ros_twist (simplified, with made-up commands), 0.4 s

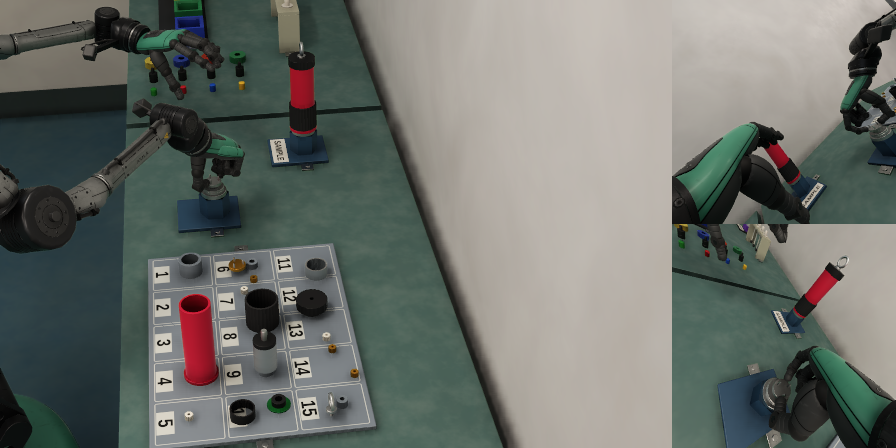R 548 -60 62, -1 6 -100, 93 36 1, 14, tips 18 26 107, 18 66 107, 7 45 62, -10 43 56, -22 42 51. L 618 166 156, 39 -60 -70, -39 59 -71, 96, tips 15 12 123, 21 -106 124, 4 -106 125, -12 -107 122, -28 -104 102. Base. Camera -124 -1665 1184, 41 71 -58, 86 -50 0

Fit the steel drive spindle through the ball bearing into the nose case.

right_twist: {linear: {x: 0.003, y: 0.004, z: 0.027}, angular: {x: 0.00, y: 0.00, z: 0.00}}
right_gripper: {position: 0.000}
right_thumb: {thumb_x: 0.000, thumb_y: 0.000, thumb_z: 0.000}
right_index: {index_x: 0.000, index_y: 0.000, index_z: 0.000}
right_middle: {middle_x: 0.000, middle_y: 0.000, middle_z: 0.000}
right_ring: {ring_x: 0.000, ring_y: 0.000, ring_z: 0.000}
right_little: {little_x: 0.000, little_y: 0.000, little_z: 0.000}
left_twist: {linear: {x: 0.000, y: 0.000, z: 0.000}, angular: {x: 0.00, y: 0.00, z: 0.00}}
left_gripper: {position: 0.096}
left_thumb: {thumb_x: 0.000, thumb_y: 0.000, thumb_z: 0.000}
left_index: {index_x: 0.000, index_y: 0.000, index_z: 0.000}
left_middle: {middle_x: 0.000, middle_y: 0.000, middle_z: 0.000}
left_ring: {ring_x: 0.000, ring_y: 0.000, ring_z: 0.000}
left_little: {little_x: 0.000, little_y: 0.000, little_z: 0.000}
cmd_vel: {linear: {x: 0.000, y: 0.000}, angular: {z: 0.000}}
